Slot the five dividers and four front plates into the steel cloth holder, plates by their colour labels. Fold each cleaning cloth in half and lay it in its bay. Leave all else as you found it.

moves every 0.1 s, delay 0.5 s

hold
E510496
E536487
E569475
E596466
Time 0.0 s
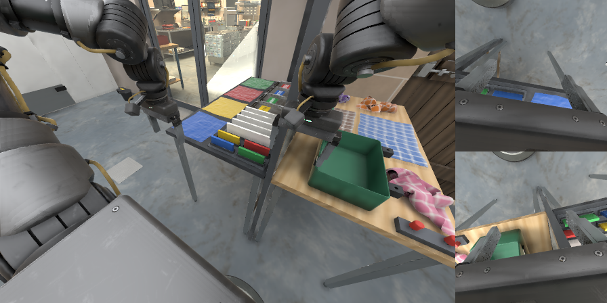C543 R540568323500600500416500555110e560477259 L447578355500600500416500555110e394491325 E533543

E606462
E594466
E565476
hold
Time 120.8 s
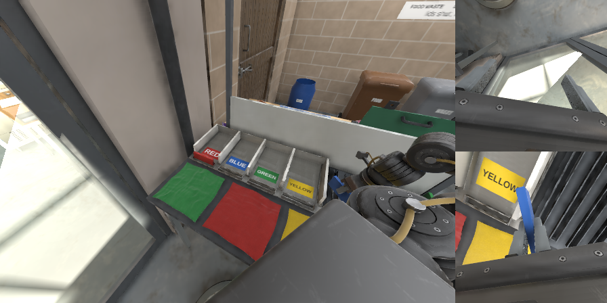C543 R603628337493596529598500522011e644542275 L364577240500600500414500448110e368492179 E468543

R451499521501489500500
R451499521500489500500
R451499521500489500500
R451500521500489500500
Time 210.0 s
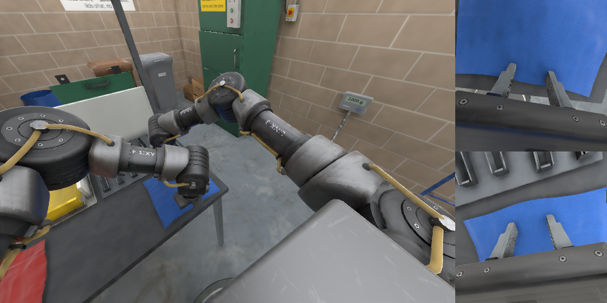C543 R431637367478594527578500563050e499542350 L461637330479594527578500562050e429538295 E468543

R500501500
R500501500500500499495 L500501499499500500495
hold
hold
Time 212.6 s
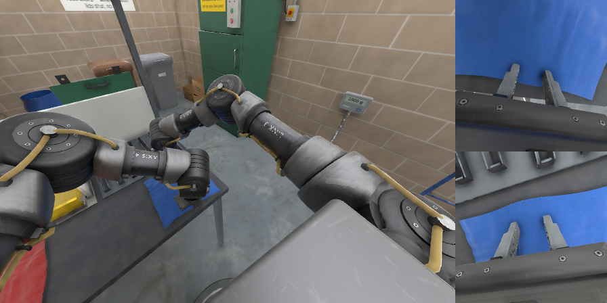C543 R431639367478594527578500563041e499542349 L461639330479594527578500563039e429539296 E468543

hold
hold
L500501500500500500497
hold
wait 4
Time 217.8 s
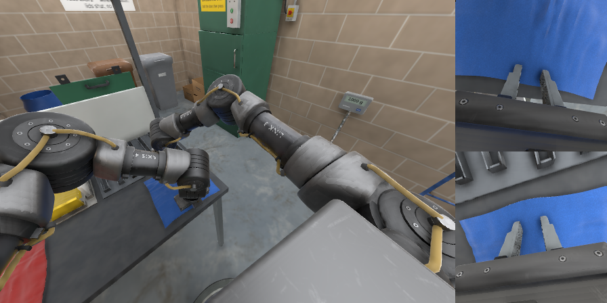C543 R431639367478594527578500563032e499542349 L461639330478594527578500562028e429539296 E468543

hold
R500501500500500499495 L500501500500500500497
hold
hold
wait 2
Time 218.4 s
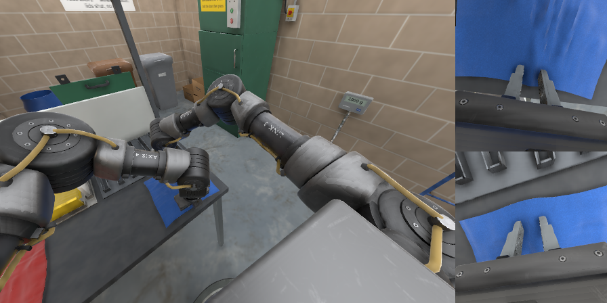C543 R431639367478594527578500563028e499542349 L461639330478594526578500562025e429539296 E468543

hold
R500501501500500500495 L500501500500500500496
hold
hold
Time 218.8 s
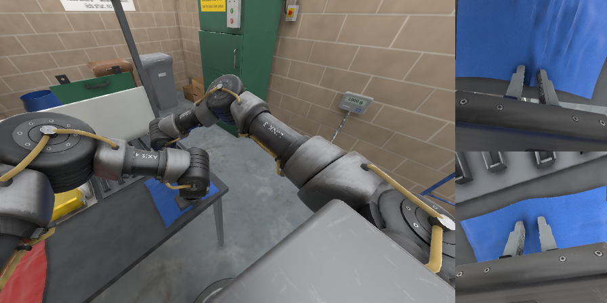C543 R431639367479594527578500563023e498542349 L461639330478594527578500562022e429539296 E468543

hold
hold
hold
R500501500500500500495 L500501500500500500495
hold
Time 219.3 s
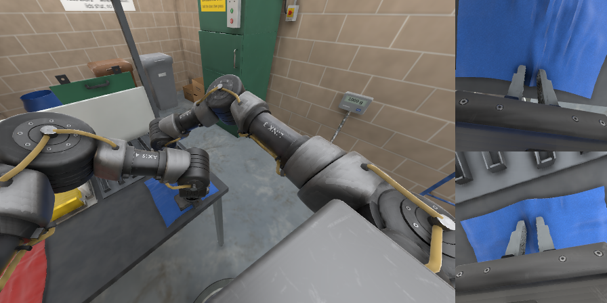C543 R431639367479594527578500563018e498542349 L461639330478594527578500562019e429539296 E468543

hold
R500501501
hold
hold
R500501501500500500493 L500501500500500500493
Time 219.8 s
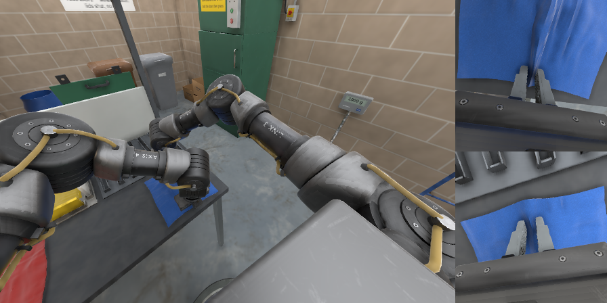C543 R431639367479594527578500563014e498542349 L461639330478594527578500562014e429539296 E468543

R500501501500500500493 L500501500500500500493
R500501501500500500495 L500501500500500500493
hold
L500502500500500500495
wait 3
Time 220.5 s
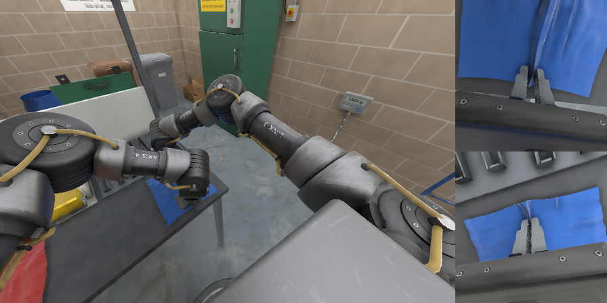C543 R431639367479594527578500563002e498542349 L461639330478594527578500563005e429539296 E468543

hold
hold
hold
hold
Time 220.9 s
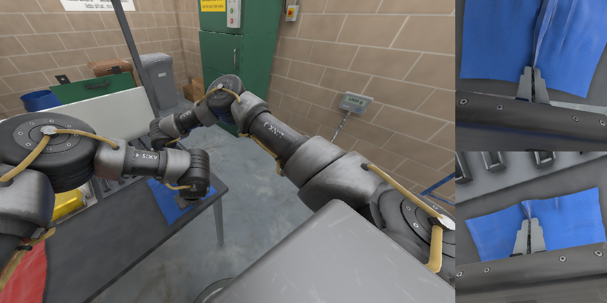C543 R431639367479594527578500563002e498542349 L461639330478594527578500563002e429539296 E468543

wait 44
R500499500 L500499500
R500496500 L500497500
R499492500 L500493500
R499489500 L500489499
R500486500 L500486499
R500483500 L500483500
R500480500 L500481500
R500479500 L500479500
R500478500 L500478500
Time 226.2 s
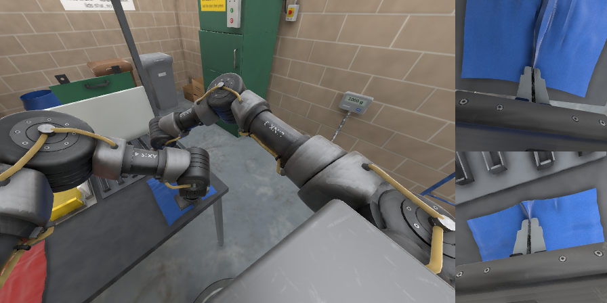C543 R431637367479594527578500563002e499540349 L461637329478594527578500563002e429537295 E468543

R500477500 L500477500
R500478499 L501478499
R500478499 L500478500e499481494
R500477500 L500477500e501475492
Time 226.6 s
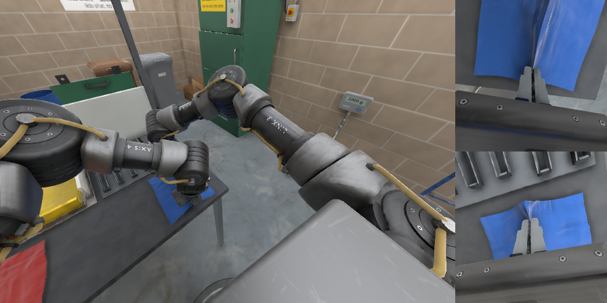C543 R431629367479594527578500563002e500535349 L461630329478594527578500562002e428531294 E468543

R500477500 L500477500499500500500e504472491
R500477500 L500478499e502475491
R500478500 L500478500
R500478500 L500478500
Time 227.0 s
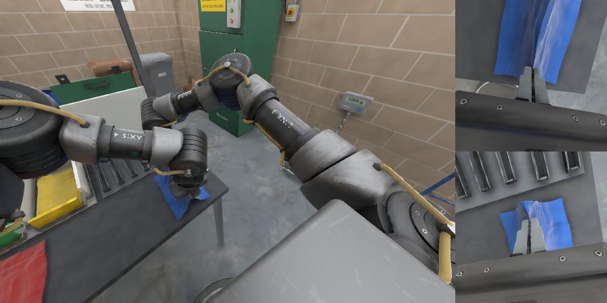C543 R431620367479594527578500563002e502528348 L461620329478594527578500562002e427524292 E468543

R500478500 L500478500
R500477500 L500477500
R500477500 L500477500
R500477500 L500477500e501480489
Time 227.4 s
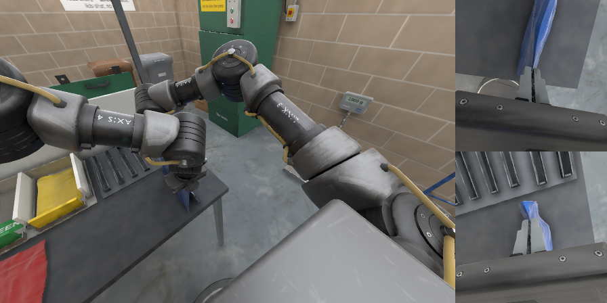C543 R431610367479594527578500563002e503522347 L461610329478594527578500562002e428514289 E468543

R500478500 L500478500e505476487
R500480499 L500480500e504480488
R500482499 L500483499e501486491
R499486500 L500486500
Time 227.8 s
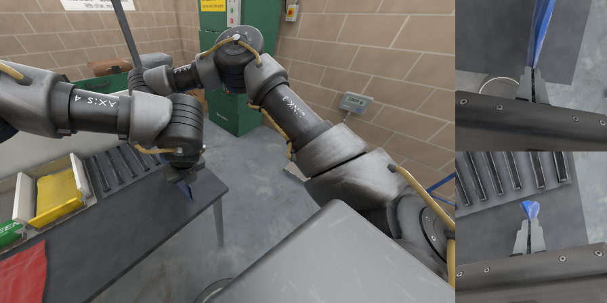C543 R431601367479594527578500563002e504516345 L461601330478594526578500562002e428508285 E468543

R499488501 L500488500
R500492500 L500491500
R500494500 L500494500
R500496500 L500496500
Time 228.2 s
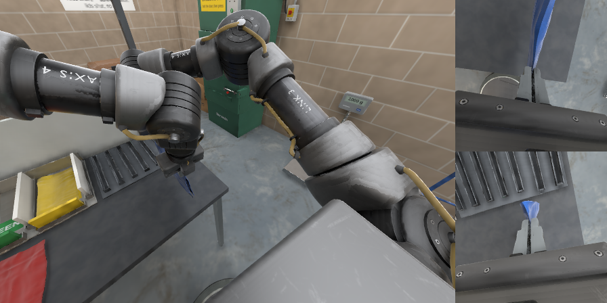C543 R431592367479594527578500563002e505511343 L461592330478594527578500562002e429500281 E468543

hold
hold
hold
hold
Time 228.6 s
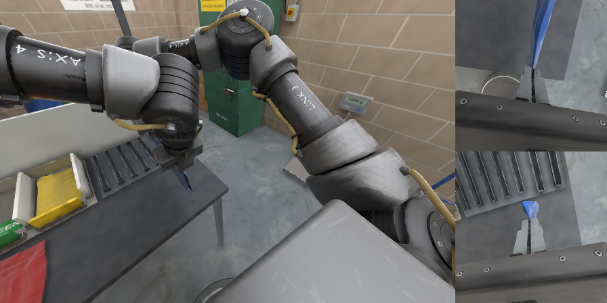C543 R431587367479594527578500563002e506509342 L461587329478594526578500562002e430497279 E468543

hold
hold
hold
B500500501
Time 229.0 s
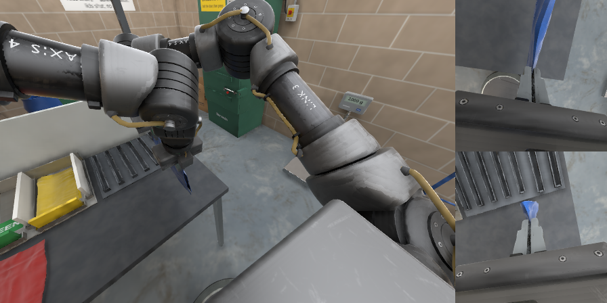C543 R431586367479594527578500563002e506509342 L461586330478594526578500562002e429497279 E468543

B500500506
B500500512
B500500519
B500500526
R498500499 B500500532
B500500537
B500500542
B500500548
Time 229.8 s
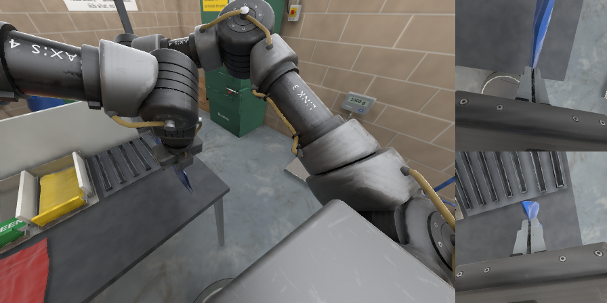C543 R431586367479594527578500563002e504509342 L461586330478594526578501562002e429497278 E468543

L499500499 B500500553
R499500499 B500500558
B500500563
B500500566
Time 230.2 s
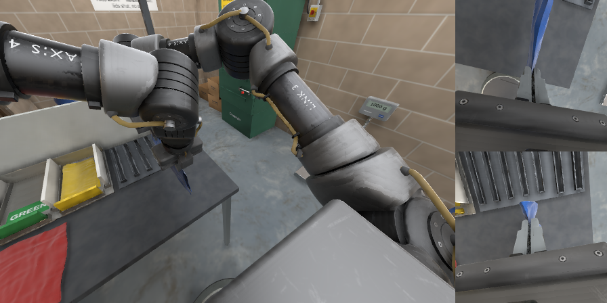C543 R430586367479594527578500563002e503509342 L461586330478594526578501562002e428497278 E468543

R500499499 B500500570
R500499499 B500500574
B500500577
B500500580
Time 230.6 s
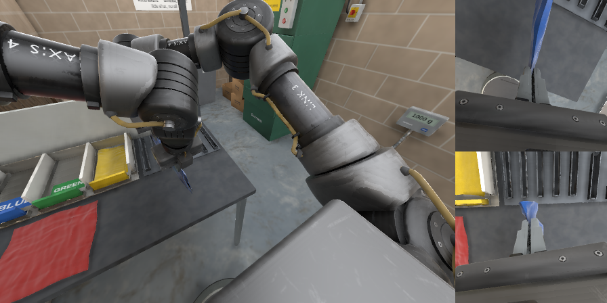C543 R430587367479594527578500563002e502509342 L460587329478594526578501562002e428497277 E468543

L499500499 B500500583
B500500584
B500500585
B500500585
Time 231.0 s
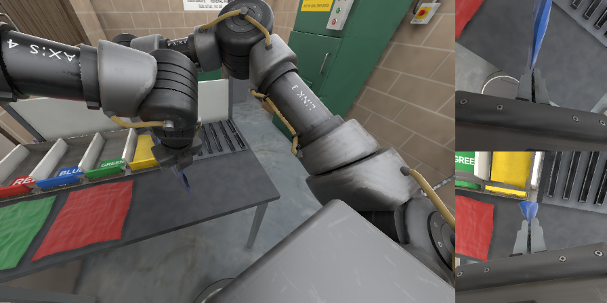C543 R430586367479594527578500563002e501509342 L460587329478594526578501562002e427497277 E468543

B500500587
B500500587
R499500499 B500500586
B500500585
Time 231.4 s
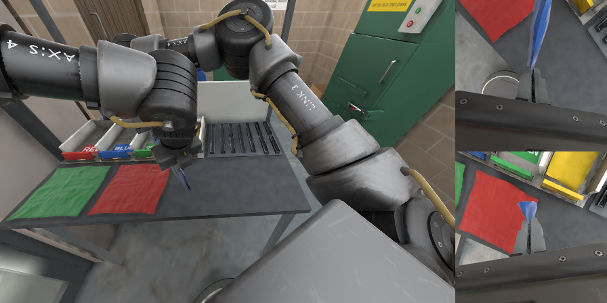C543 R430587367479594527578500563002e501509342 L460587329478594526578500562002e427497277 E468543

B500500583
R501499500 B500500582
B500500580
B500500577
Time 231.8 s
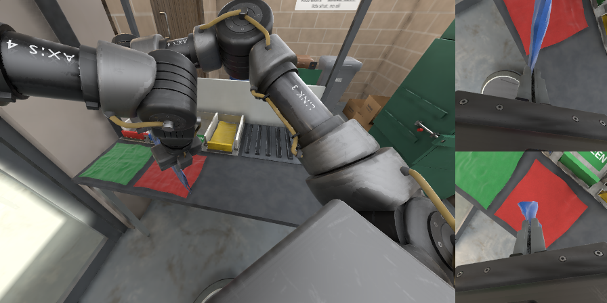C543 R430587367479594527578500563002e501509342 L460587329478594526578500562002e427497277 E468543

B500500574
B500500570
B500500566
L501499500 B500500562
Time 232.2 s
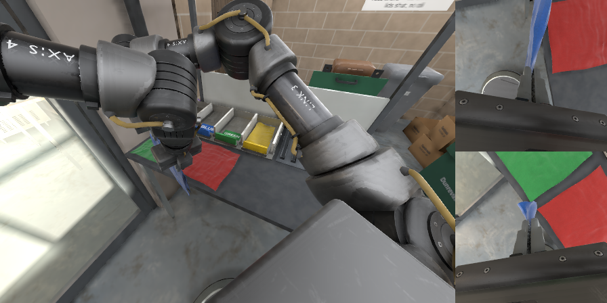C543 R430587367479594527578500563002e501509342 L460587329478594526578500562002e427497277 E468543

B500500557
R501500500 B500500552
B500500547
L501500500 B500500541
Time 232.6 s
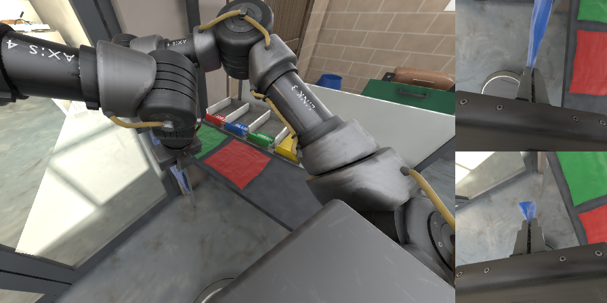C543 R430587367479594527578500563002e502509342 L460587329478594526578500562002e428497277 E468543

R501499500 B500500536
B500500530
L501500500 B500500524
R501500501 B500500518
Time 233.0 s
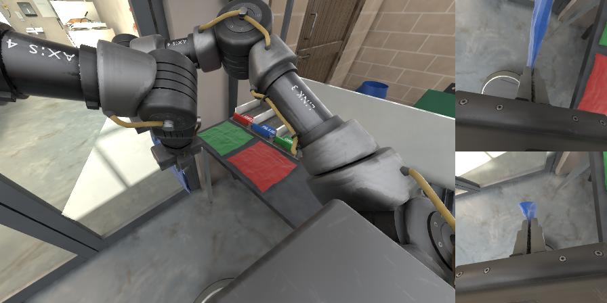C543 R430587367479594527578500563002e503509342 L460587330478594526578500562002e428497278 E468543

R502500501 L502500500 B500500511
B500500505
B503500498
B508500489
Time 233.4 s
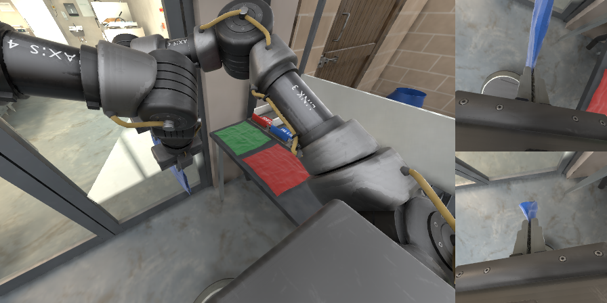C543 R431586367479594527578500563002e504509342 L460587330478594526578500562002e429497279 E468543

B515500479
B522499470
R501502503 B529499462
B535498455
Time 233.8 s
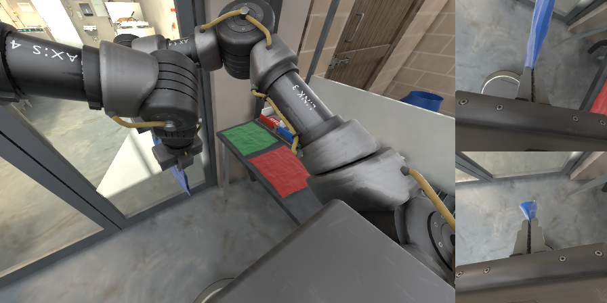C543 R431586367479594527578500563002e506509343 L461587330478594526578500562002e429497280 E468543

R501500502500501500500 L501500501 B541498448
B546498442
L501500501 B551497436
B554496430
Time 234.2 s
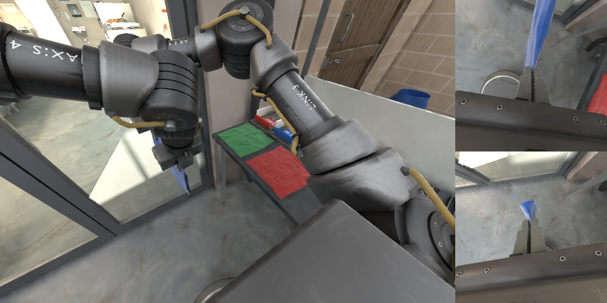C543 R431586367479594527578500563002e507509344 L461586330478594527578500562002e430497282 E468543

B558496425
L502500501500501500500 B561495422
B563495419
R501501501 B563495419
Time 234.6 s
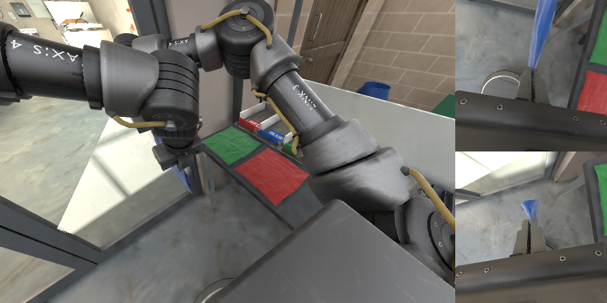C543 R431586367479594527579500562002e508509345 L461586330478594527578500562002e430497284 E468543

B563495421
B564495418
B563495420
B561495422
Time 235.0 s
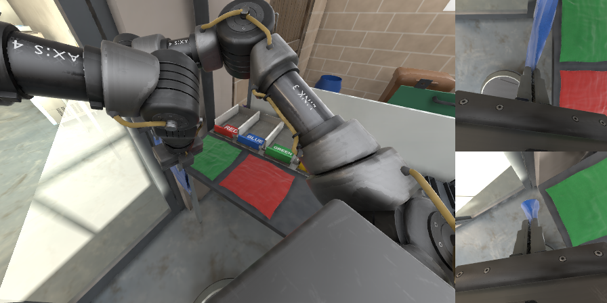C543 R431586367479594527579499562002e508509346 L461587330479594527579500562002e430497285 E468543

B558495425
B553496431
B549496438
B545497443
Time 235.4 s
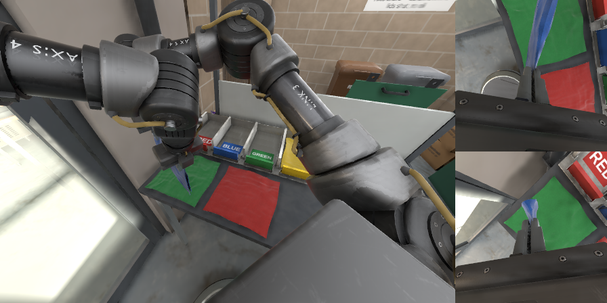C543 R431587367479594527578500562002e508509345 L461587330479594527579500562002e430497284 E468543

B541497449
B534498457
R500499499 B528498465
R500498497 B522498474
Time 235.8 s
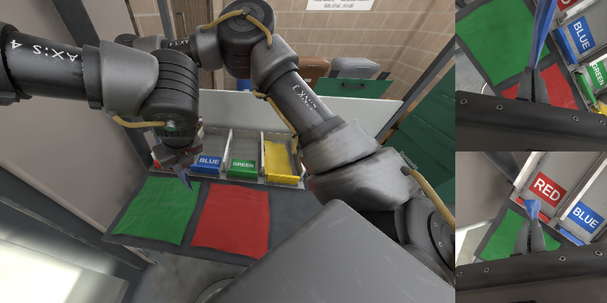C543 R431587367479594527578500562002e508509344 L461587330479594526579500562002e430497282 E468543

L500498497 B516499482
R499499497 L499499497 B508499492
R498499498
hold
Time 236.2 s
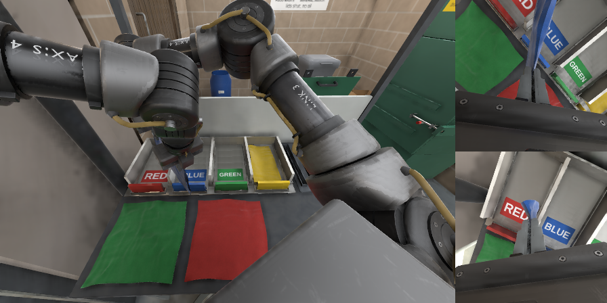C543 R431587367479594527578500562002e507509343 L461587330479594526579500562002e430497280 E468543

hold
hold
hold
hold
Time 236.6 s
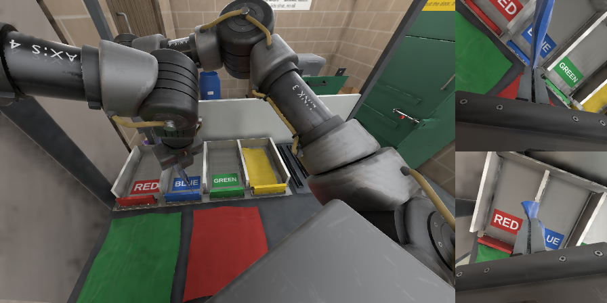C543 R431587367479594527578500562002e505509341 L461587329479594526579500562002e429497278 E468543

hold
hold
hold
hold
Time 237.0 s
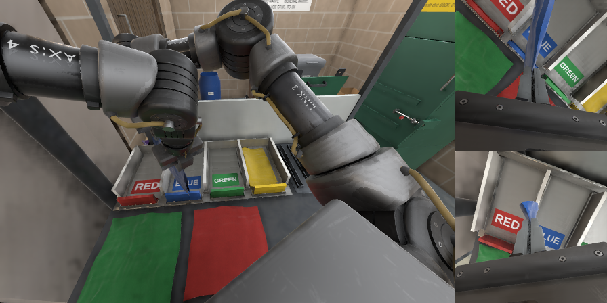C543 R431586367479594527578500562002e505509342 L461587330479594527579500562002e429497279 E468543

B500500500
hold
hold
R501500501500501500500 L500500500500501500500
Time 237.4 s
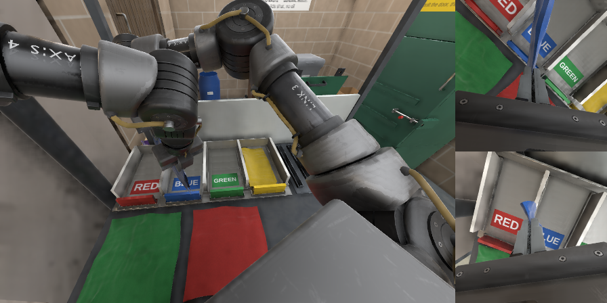C543 R431586367479594527578500562002e505509342 L461587330479594527579500562002e429497279 E468543

R504500503500502500500 L501500501500502500500
R507500507500503500500 L502500503500503500500
R509500510500505500500 L503500504500505500500
R513500512500507500500 L504500506500507500500
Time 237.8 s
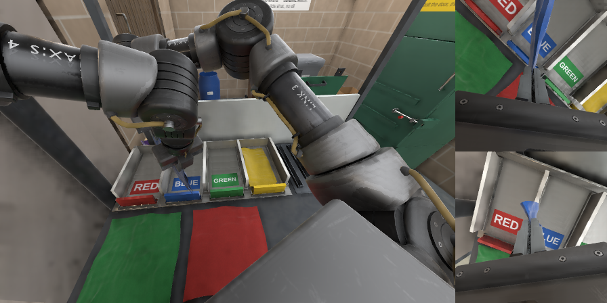C543 R431586367479594527578500562002e505509342 L461587330479594527579500562002e429497279 E468543

R516501514500508500500 L504500507500509500500
R518501517500509500500 L504500508500510500500
R519501518500510500500 L504501508500510500500
R519500517500510500500 L504501509500510500500
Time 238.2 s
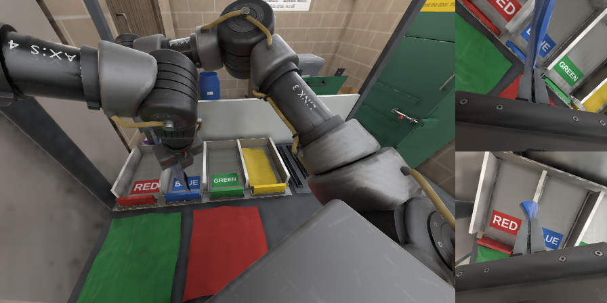C543 R433586369480594528581500559002e507509343 L461587330480594527581500559002e429497279 E468543

R519500517500510500500 L504500509500510500500
R519501516500510500500 L504500509500510500500
R520501516501511500500 L504501510501510499500
R520500516501511500500 L504501510501510499500
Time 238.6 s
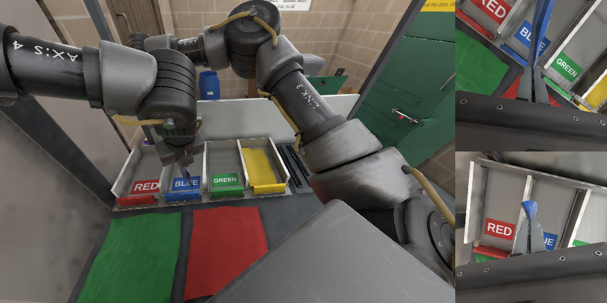C543 R440587376483594530587500549002e511510346 L463587334483594530588501548002e429498280 E468543

R520500516500510500500 L503500510500510500500
R519501515500510500500 L503500510500510500500
R519502514500510500500 L504501511500510500500
R518505513500509500500e506499502 L503505510500510500500
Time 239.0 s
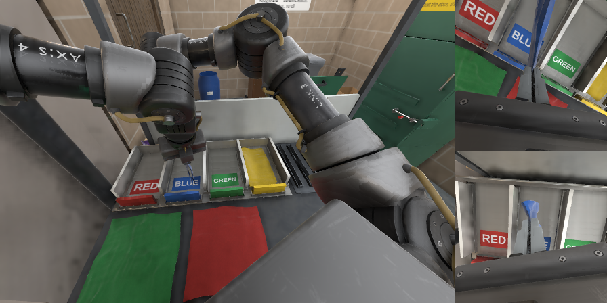C543 R448587383488594532594500535002e515511348 L465587338488594532594501535002e428499280 E468543

R516509511500509500500e505500502 L501509508500509500500
R512514508500506500500e503505504 L501514506500507500500
R506519505500503500500 L501519504
R502523502 L502523502
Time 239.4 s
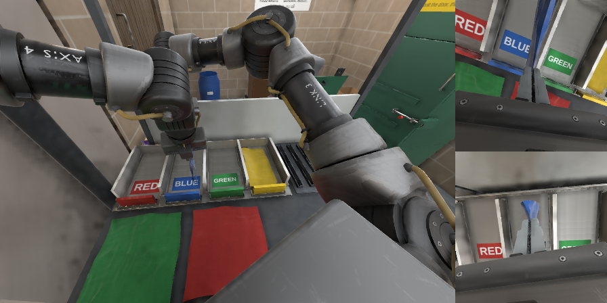C543 R456588389493594534598500520002e519512350 L466587342493594534598500521002e427500281 E468543

R501523501 L501523500
R500521500 L500521499
R500518500 L500518499
R500513500 L500513499
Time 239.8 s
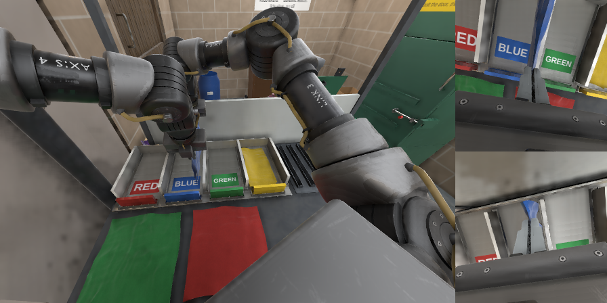C543 R462592394496594534600500510002e521514352 L467592346497594534600500509002e427504284 E468543

R500509500 L500509500
R500505500 L500505500
hold
L500500499
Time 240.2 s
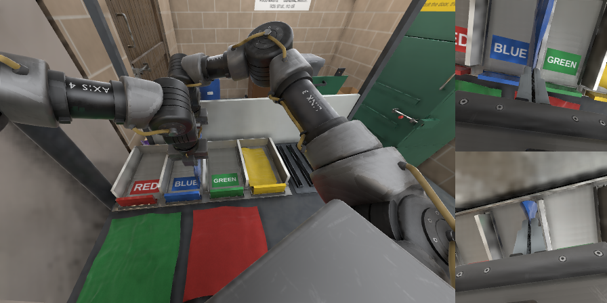C543 R463602394497594534600500509002e521519354 L467602346497594534600500509002e427510286 E468543

hold
hold
hold
hold
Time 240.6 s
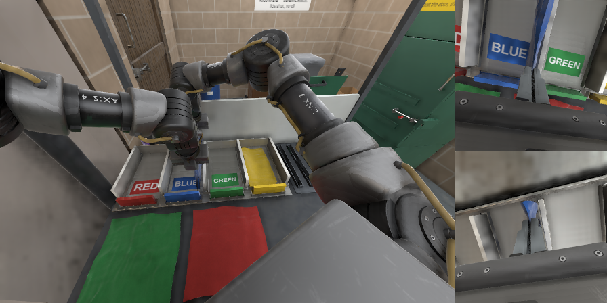C543 R463605394497594534600500509002e520521354 L467605346497594534600500509002e427512287 E468543

hold
hold
hold
hold
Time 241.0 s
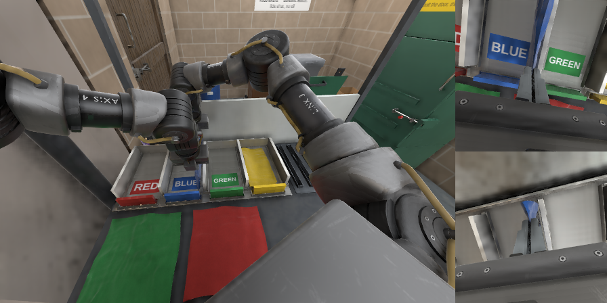C543 R463605394497594534600500509002e520521354 L467605346497594534600500509002e427512288 E468543

hold
hold
hold
hold
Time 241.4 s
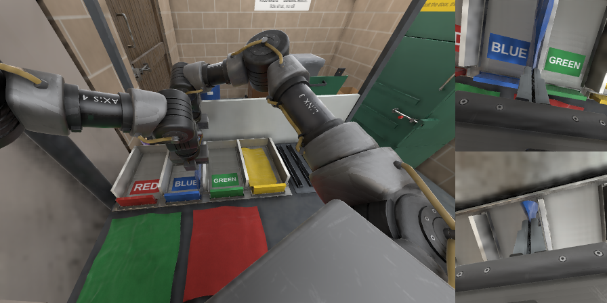C543 R463605394497594534600500509002e520521354 L467605346497594534600500509002e427512287 E468543

R499502500 L500502499
R499504500 L499504499e501500500
R498507499 L498508499e500502501
R497510499 L497510499
R495511499 L496511499
R493511500501500500500 L493511499
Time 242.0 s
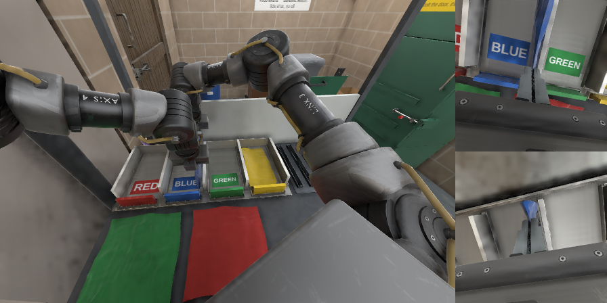C543 R463605394497594534600500509002e520521354 L467605346497594534600500509002e427512288 E468543

R492510499 L491510498
R491509498 L490509498
R489508499 L490508498
R489508499 L490509498
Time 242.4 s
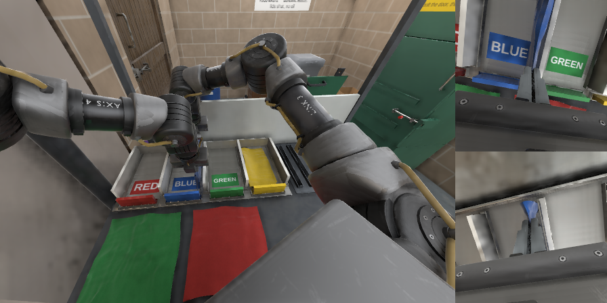C543 R462609394497594534600500510002e519524355 L466609346497594534600500509002e426514288 E468543

R489509499 L490509499
R490508499 L490508499
R490509499 L490508498
R490509499 L490509498
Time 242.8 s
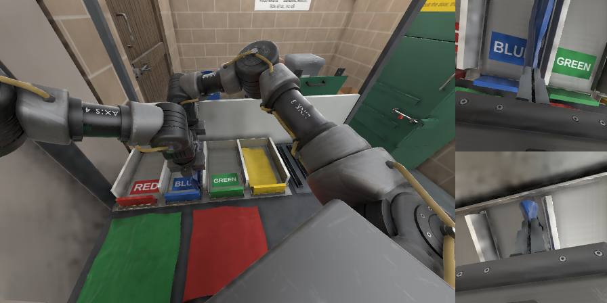C543 R458613393497594535600500510002e515527354 L463613345497594534600500509002e423516289 E468543

R490509499 L490509499
R490509499 L490509499e489508500
R491509499 L490509498e487512501
R490509499 L490510498e487513501
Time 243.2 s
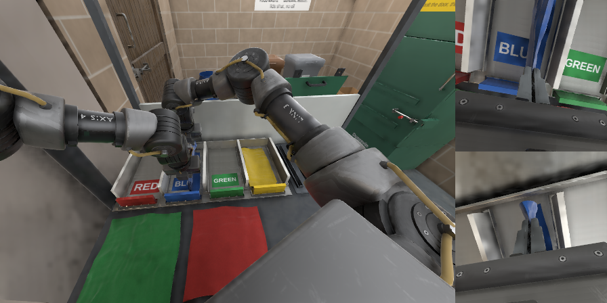C543 R454617393497594534600500509002e510530353 L458617345497594534600500509002e419519289 E468543

R490509499 L490509499e489510500
R490509499 L490509498
R490509499 L490509498
R491509499 L491509499
